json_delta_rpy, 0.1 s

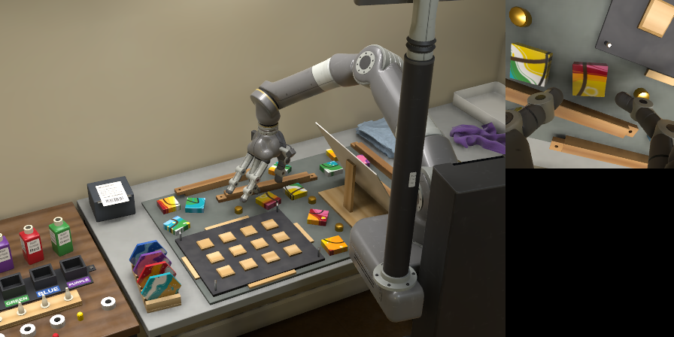R 711 202 84, 0 1 -100, -46 89 1, 67, tips 0 -47 176, 30 125 157, 0 44 178, -30 125 157. Base. Camera -1204 769 1363, 82 -22 -52, -27 -96 -1

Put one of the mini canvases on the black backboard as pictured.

{}
